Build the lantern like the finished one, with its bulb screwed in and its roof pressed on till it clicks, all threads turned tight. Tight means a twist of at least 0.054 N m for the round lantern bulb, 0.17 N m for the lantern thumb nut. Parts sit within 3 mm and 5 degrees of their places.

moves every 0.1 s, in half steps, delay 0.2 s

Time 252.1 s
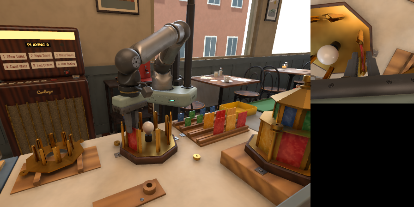C518 R477561377500600500434500425015e524477450

R534440519500492500500
R561460532500480500500
R581488542500470500500
R594502546500464500500e560460551
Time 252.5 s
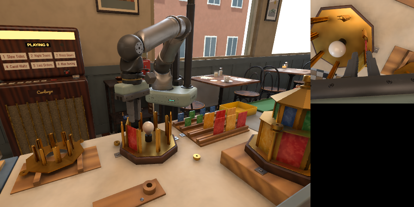C518 R481550379500600500436500423015e527471454

R595506549500460500500
R595508549502456501500
R594508551502454501500
R595508549500452500500
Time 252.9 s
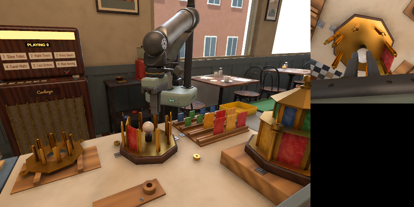C518 R500549389500600499459499409015e539461466

R595508549500452500500
R597508550502454501500
R597508550503454499500e527478548
R594508551501456498500e525482547
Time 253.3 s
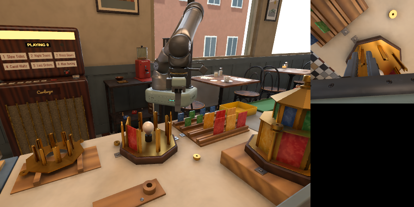C518 R521551400500600499494499400015e546453478

R593510548500460500500
R593510548500464500500
R586516544500468500500
R562534533500478500500
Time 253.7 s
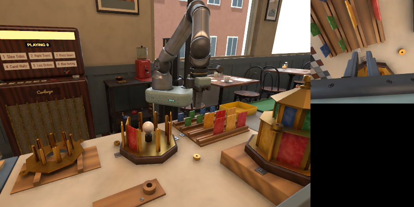C518 R542553411500600500528500404015e552448489

R536552519500490500500
R516554508
R504542501501500498500
R500524500
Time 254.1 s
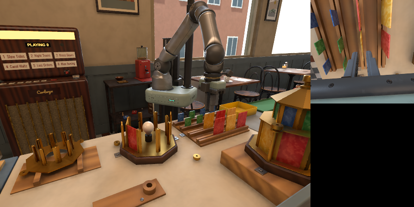C518 R557561419500600499544500410015e556449493

hold
hold
hold
R498500499500500500484
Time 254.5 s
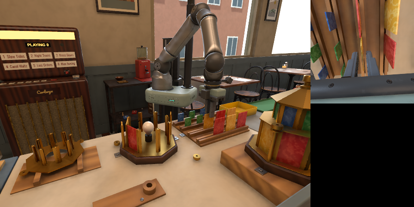C518 R557567419500600500544500410015e557451490

hold
hold
hold
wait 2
R500496500
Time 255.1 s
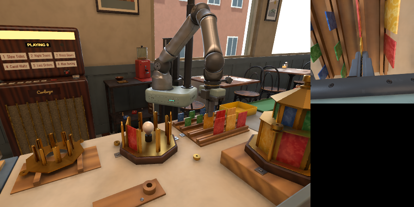C518 R557567419500600500544500410002e557451490

R500478500
R501456498
R492430493e487476525
R479412486
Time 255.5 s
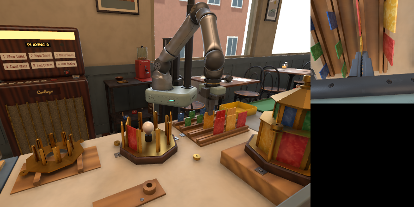C518 R557563419500600500544500410001e556450491

R459416472502506501500
R438432454500510500500
R423454443500512500500
R413470439500516500500
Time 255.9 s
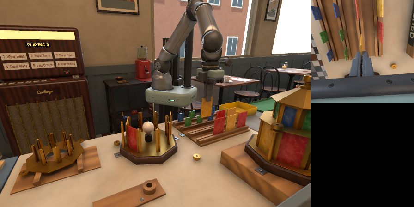C518 R550546414500600500541500409001e552445495

R412478438500516500500
R412480437500516500500
R412480438500518500500e478530443
R412480437499518502500
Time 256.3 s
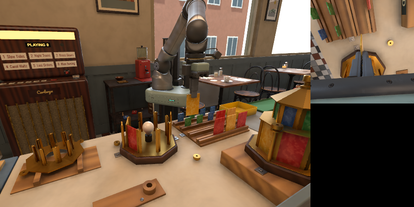C518 R531539401501600500531500405001e545447486

R412480437499518502500
R410480438500518500500
R412480438500516500500
R415482440498514499500
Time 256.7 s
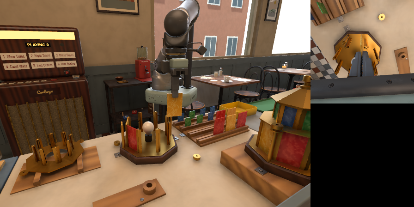C518 R512534387500600500517500401001e539454472

R428494446498510499500
R443508458500508500500
R466524475
R484534490
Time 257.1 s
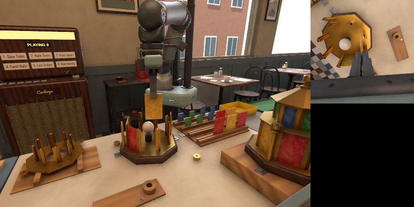C518 R494532374500600500507500400001e527463460

R496522499
hold
R500500500
R500500500
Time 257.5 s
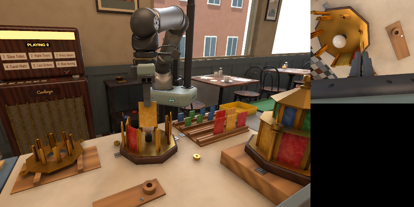C518 R491537372500600500506500400001e523467456

R500502500
R500508500
R500516500
R500524500e510510495
R500530500
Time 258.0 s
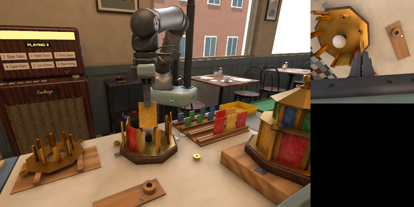C518 R491538372500600500506500400001e523468455

R500550500
R498570499
R500576500
R502570501
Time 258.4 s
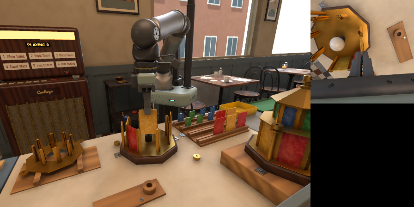C518 R491545372500600500506500400001e525470454

R500550500
R500530500
R500512500
hold
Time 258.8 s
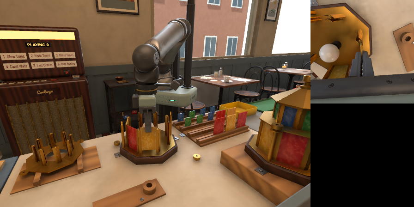C518 R491560372500600500506500400001e526475451

hold
R500502500500500500514
hold
hold
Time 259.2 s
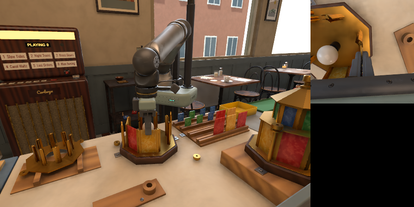C518 R491562372500600500506500400001e526476451

hold
R500488500
R500468500
R509450505
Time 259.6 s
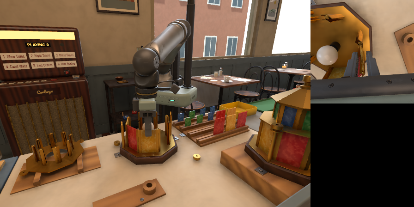C518 R491562372500600500506500400015e526476451

R526442511500498500500
R551454523500494500500e537466532
R577482534500490500500
R593504542500486500500
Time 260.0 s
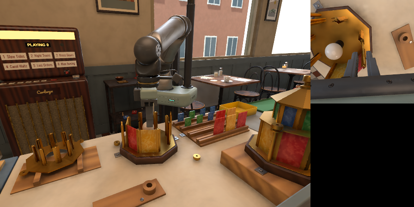C518 R493552373500600500507500400015e527471454

R596514545500484500500
R598516546500484500500
R601516545502482501500
R600516547502482501500
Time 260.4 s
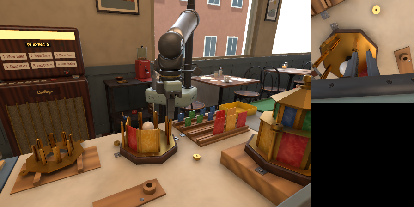C518 R512551382500600499517499401015e538463464

R600516547500482500500e548486543
R599516544500482500500
R599516544500482500500
R597514543500484500500
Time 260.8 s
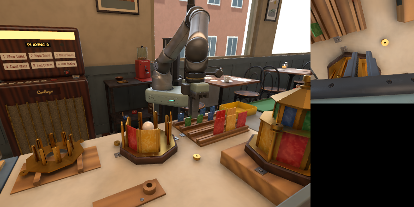C518 R534555392500600500530500405015e549459473

R593514544500488500500
R576518536500490500500
R551522523
R528530512501498498500
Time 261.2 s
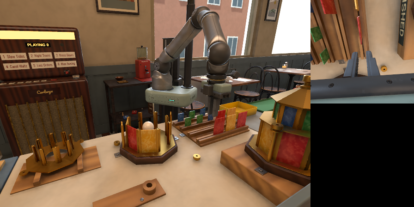C518 R556558402500600500541500409015e557457482

R511538506
R502530501
R498514499
R498502499
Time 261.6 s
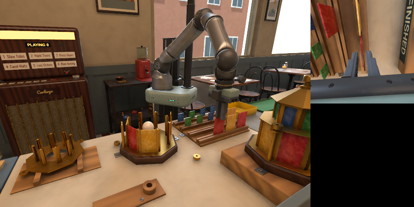C518 R564565406500600500544500410015e561459483

hold
hold
R500500500500500500484
hold
hold
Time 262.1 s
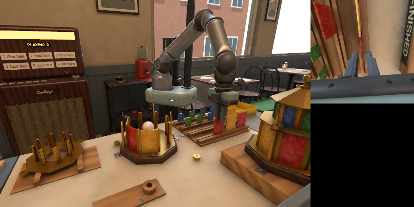C518 R564566406500600500544500410015e561460482

hold
R501490498e507500505
R501472498
R500448500
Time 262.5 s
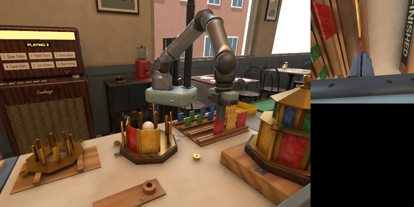C518 R564566406500600500544500410001e561460482

R500420500
R496404501
R485400501
R464408500502498501500
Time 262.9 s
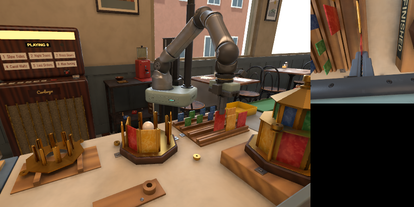C518 R563555405501600500544499410001e559455486

R441426500502494501500
R418450498500490500500e461474509
R403474499500488500500
R398488500500486500500
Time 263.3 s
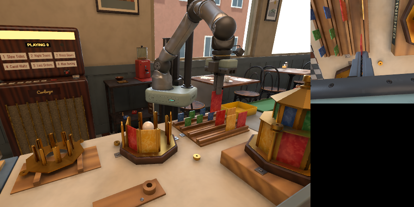C518 R556536405500600500546500411001e552447491

R394494498499486502500
R394496498499484502500
R396496499500484500500
R396496499500484500500
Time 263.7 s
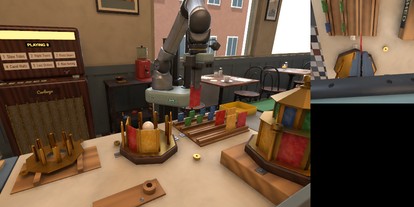C518 R533531405500600500554500416001e542443490

R396496499500484500500e466498481
R396496499499486502500
R396496499501486503500
R396494499502486501500
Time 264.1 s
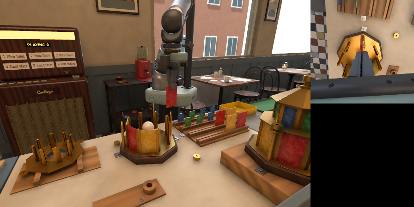C518 R510531405500600500565499424001e533441487

R397496497500488500500
R406502500500490500500
R425514501500492500500
R451528499
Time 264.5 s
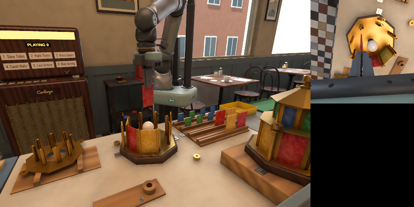C518 R487530404500600500572500431001e524442482

R475534499499498502500
R492528499e505510487
R500512500
hold
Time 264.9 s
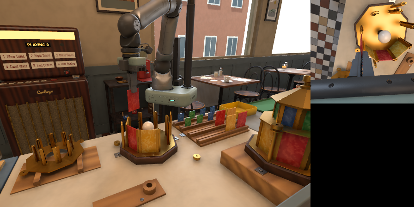C518 R475535405500600500575500434001e519444477

hold
R500500500
R500506500
R500514500
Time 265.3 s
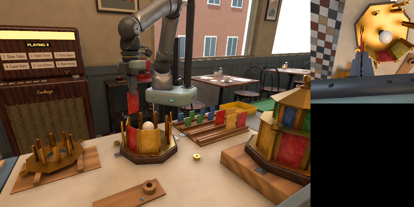C518 R475537405499600500575501434001e519445476

R500520500
R500524500
R500538500
R500560500
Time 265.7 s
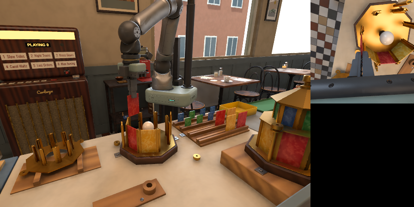C518 R475540405499600500575501434001e519446475

R500574500
R500576500
R499562502e501526473
R498542499
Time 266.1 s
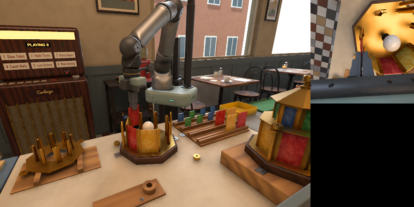C518 R475554405499600500575501434001e519449471

R500522500
hold
hold
R500500500
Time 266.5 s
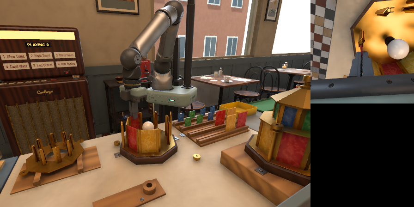C518 R475561405499600500575500434001e519454466

hold
hold
hold
R500500500500500500514
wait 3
R500494500
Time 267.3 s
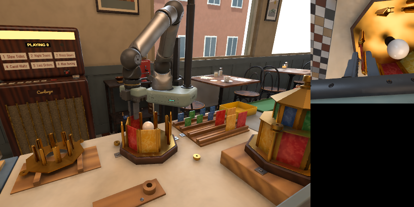C518 R475561404499600500575501434015e519454466

R500476500
R506460502
R523454506498502499500
R547462511500504500500
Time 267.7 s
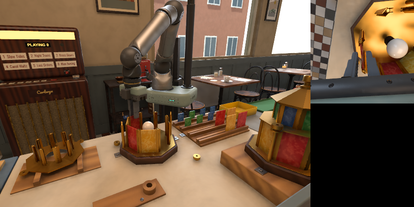C518 R475559404499600500575501434015e519453467

R575482516500506500500
R595502519500510500500
R602508524500512500500
R603508522500512500500e550490533
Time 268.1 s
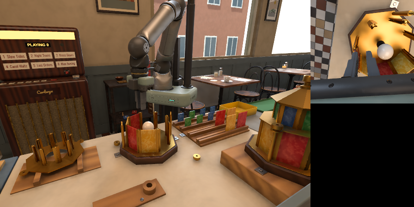C518 R485552407500600500573500432015e524447475

R603510522501512498500e551494531
R604510523501512498500
R604508525500514500500
R602508524500514500500
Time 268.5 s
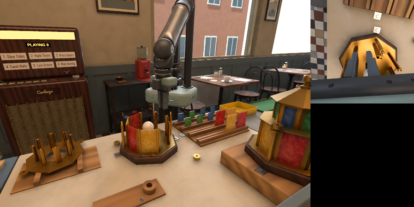C518 R508554412500600500566500425015e535445482

R603510522500514500500
R603510522500514500500
R604510523501514498500
R603510522501514498500e547512528
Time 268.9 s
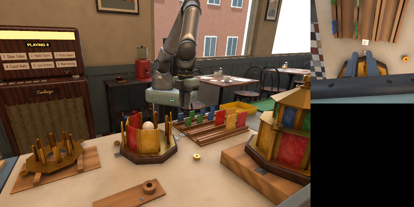C518 R531556417500600499558500418015e545444489

R603508522500512500500
R600508523500510500500
R594508521501508498500
R581512518500508500500
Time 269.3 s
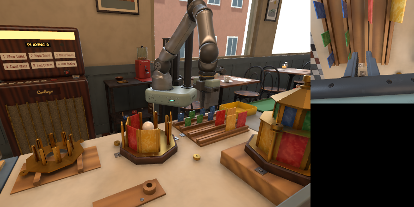C518 R554558422500600500549500413015e555446496

R555518513
R530526506
R510534502501500498500
R502532501
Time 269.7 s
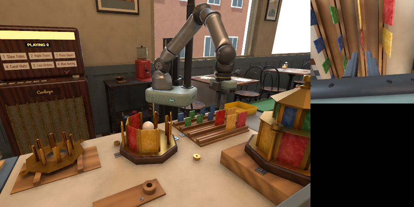C518 R571561426499600500544500410015e562450500

hold
R500504500
hold
hold
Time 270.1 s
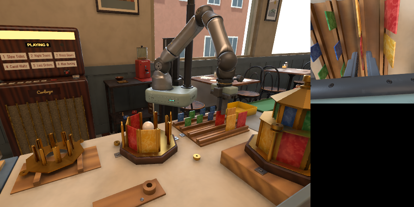C518 R573566427500600500544500410015e564452498

R498500499500500500484
hold
hold
hold
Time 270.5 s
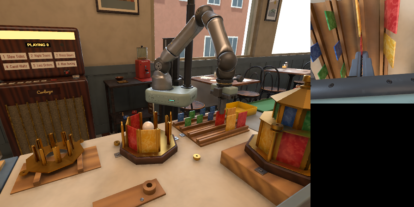C518 R572567427500600500544500410002e564452497

R500492500
R500472500
R497450497e491482520
R483428488
R465422475500496500500
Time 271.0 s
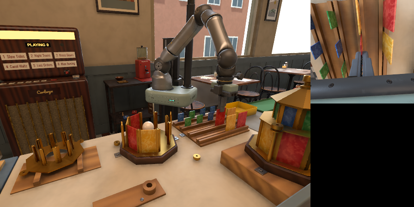C518 R572562426500600500544500410001e563451498

R436438458500492500500
R420460446500488500500
R414468437500486500500
R412470438500484500500
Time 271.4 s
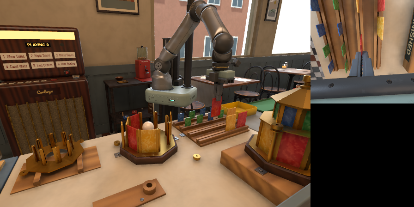C518 R562548419500600500548500412001e557446499

R413474439500484500500e471510456
R413474439500484500500e474514454
R413472439499484502500
R412472438499482502500
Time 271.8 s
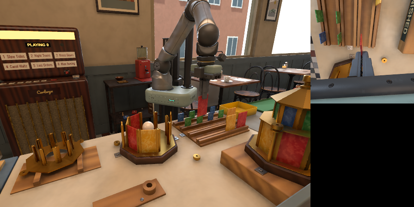C518 R543542406500600500558500419001e549446490

R412474438500482500500
R412474438500484500500
R412472438498486499500
R418478443498488499500
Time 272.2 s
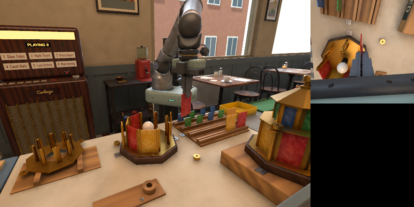C518 R523535392500600500568500427001e541450478

R432492452500490500500
R451510465
R473526480
R490530492e505514487
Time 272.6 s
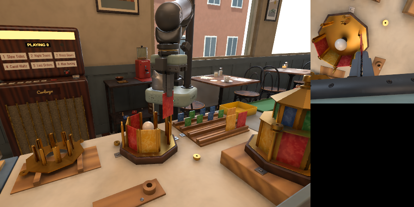C518 R506532380500600500575500433001e530456467

R498518499
hold
hold
R500500500500498500500
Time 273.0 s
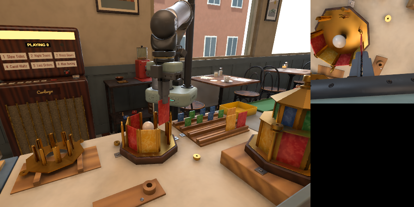C518 R504537379500600500575500433001e529459463

hold
hold
R501510498
R501518498
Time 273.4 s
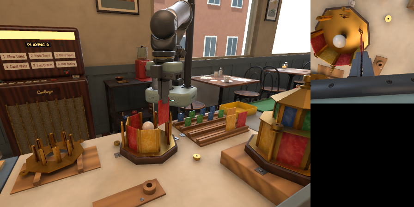C518 R504537379500600500575500434001e529459463

R498524499
R500530500
R500550500
R500570500
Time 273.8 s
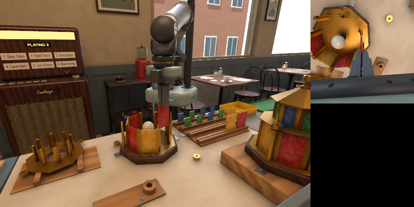C518 R504541379500600500575500434001e529460462

R500576500
R500568500
R500550500
R500530500
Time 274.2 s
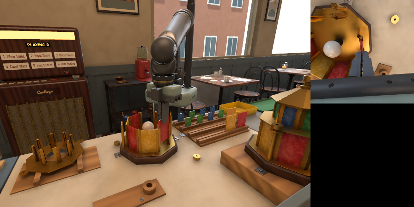C518 R504556379500600500575500434001e530464459

R500512500
R500504500
hold
hold
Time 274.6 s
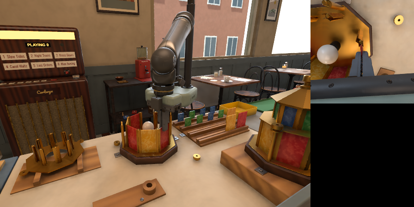C518 R504562379500600500575500434001e530467457

R500502500500500500514
hold
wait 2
R500490500
R500472500e505492508
